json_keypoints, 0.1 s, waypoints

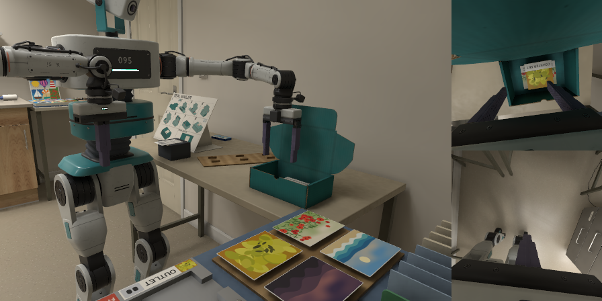R 310 -170 154, 0 0 -100, 0 -100 0, 0. L 548 348 126, 1 0 -100, 100 -8 1, 110. Base. Camera 1130 -545 415, -66 70 -26, 72 69 2
{"right": {"points": [309.7, -169.4, 273.9, 309.5, -159.6, 153.9, 309.6, -179.6, 153.9]}, "left": {"points": [547.4, 347.8, 245.7, 613.1, 343.2, 126.3, 483.8, 353.2, 125.2]}, "base": [0.0, 0.0, 0.000]}

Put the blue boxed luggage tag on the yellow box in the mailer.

{"right": {"points": [310.5, -169.4, 274.0, 310.1, -159.1, 154.1, 310.1, -179.2, 154.0]}, "left": {"points": [467.6, 348.1, 246.6, 530.7, 335.3, 126.8, 405.4, 360.8, 126.4]}, "base": [0.2, -0.1, 0.000]}
